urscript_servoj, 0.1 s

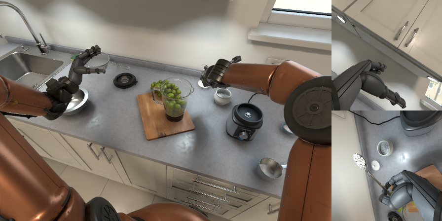R joints -18 46 4 85 106 -16 42, 676 39 233, 87 49 -8, 3 -21 -98, 0, tips 16 32 90, 16 41 91, 5 38 53, -8 36 47. L joints 50 18 2 115 111 84 -77, 463 383 351, 57 -81 13, -74 -58 -34, 81, tips 13 10 103, 18 -89 104, 3 -89 105, -11 -90 102. Torso joints 183. Camera 55 23 660, 63 19 -76, 29 -96 0
servoj([-0.3068, 0.8037, 0.0730, 1.4833, 1.8586, -0.2807, 0.7317]) # right
rq_move(255) # right
set_thumb([0.016, 0.032, 0.090]) # right
set_index([0.016, 0.041, 0.091]) # right
set_middle([0.005, 0.038, 0.053]) # right
set_ring([-0.008, 0.036, 0.047]) # right
servoj([0.8649, 0.3119, 0.0353, 2.0109, 1.9339, 1.4590, -1.3467]) # left
rq_move(0) # left
set_thumb([0.013, 0.010, 0.103]) # left
set_index([0.018, -0.089, 0.104]) # left
set_middle([0.003, -0.089, 0.105]) # left
set_ring([-0.011, -0.090, 0.102]) # left
set_torso([0.183])

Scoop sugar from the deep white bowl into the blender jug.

servoj([-0.3258, 0.7589, 0.0940, 1.5511, 1.8492, -0.2693, 0.7245]) # right
rq_move(254) # right
set_thumb([0.017, 0.046, 0.082]) # right
set_index([0.019, 0.028, 0.080]) # right
